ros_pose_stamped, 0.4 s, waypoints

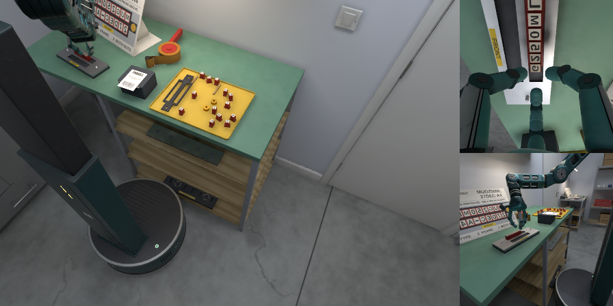R 399 384 968, -1 0 -100, 77 -63 0, 29, tips 0 -23 152, 20 11 152, -19 11 152. Base. Camera -354 -683 1836, 52 21 -82, 44 -90 5
pose: {position: {x: 0.3986, y: 0.3842, z: 0.9680}, orientation: {x: -0.904, y: -0.428, z: 0.005, w: 0.000}}
gripper: {position: 0.0286}
thumb: {thumb_x: 0.0000, thumb_y: -0.0230, thumb_z: 0.1524}
index: {index_x: 0.0198, index_y: 0.0115, index_z: 0.1523}
middle: {middle_x: -0.0190, middle_y: 0.0110, middle_z: 0.1519}
base: {forward: 0.0000, left: 0.0000, turn_left: 0.000}

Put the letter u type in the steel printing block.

pose: {position: {x: 0.4284, y: 0.2977, z: 0.9977}, orientation: {x: -0.958, y: -0.283, z: 0.047, w: -0.014}}
gripper: {position: 0.0288}
thumb: {thumb_x: 0.0000, thumb_y: -0.0232, thumb_z: 0.1524}
index: {index_x: 0.0202, index_y: 0.0115, index_z: 0.1523}
middle: {middle_x: -0.0193, middle_y: 0.0110, middle_z: 0.1519}
